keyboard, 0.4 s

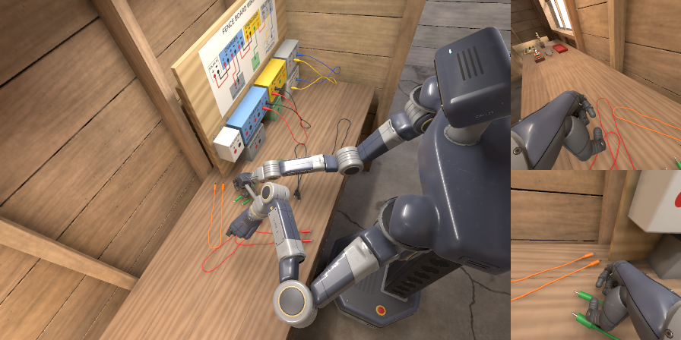R -238 1020 605, -39 85 -34, -65 0 76, 11, tips 17 29 106, 18 65 108, 6 43 74, -10 40 66, -21 39 60. L -207 868 384, -32 90 30, 69 0 73, 11, tips 17 -29 107, 17 -65 108, 6 -43 74, -10 -41 66, -22 -39 59. Base. Camera 1047, -13 81 58, 99 16 0

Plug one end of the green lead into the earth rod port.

R> a11 f18 s7 q1 x1 L> x1
